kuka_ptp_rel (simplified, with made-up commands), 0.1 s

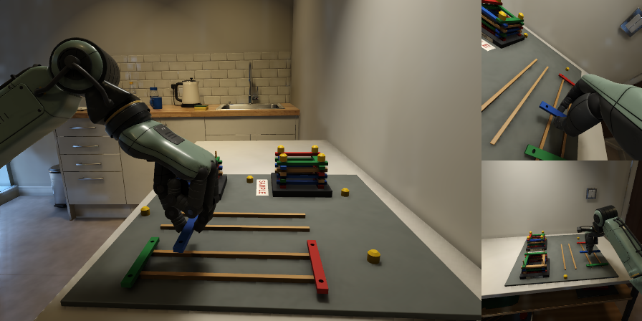R joints -11 -2 124 -13 -88 18, 533 60 70, 1 0 -100, 98 -18 1, 1, tips 20 42 148, 22 70 149, 8 54 77, -13 50 68. Torso joints 690. Base. Camera 605 -366 284, 2 96 -26, 100 -3 -2

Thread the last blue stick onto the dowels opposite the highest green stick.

PTP_REL {A1 -3.56, A2 0.99, A3 0.89, A4 -2.02, A5 -2.60, A6 2.23}
GRIP(0.0)
